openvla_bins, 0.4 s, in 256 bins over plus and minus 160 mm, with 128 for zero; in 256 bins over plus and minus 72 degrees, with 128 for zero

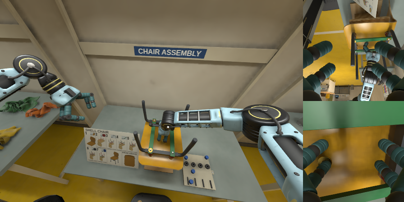R 67 208 663, -7 55 83, 14 -82 55, 68, tips 19 -42 127, 19 42 127, -19 42 128, -19 -45 127. L -276 54 435, 44 72 54, 24 -67 70, 54, tips 19 35 117, 19 -35 118, -19 -35 118, -19 35 118. Base. Camera 1623, 0 -72 -69

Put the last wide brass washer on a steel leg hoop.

128 126 130 129 128 128 156 128 128 128 128 128 128 128 128 128 128 130 127 128 128 128 128 128 128 123 128 128 128 128 128 128 128 128 128 128 128 128 128 128 128
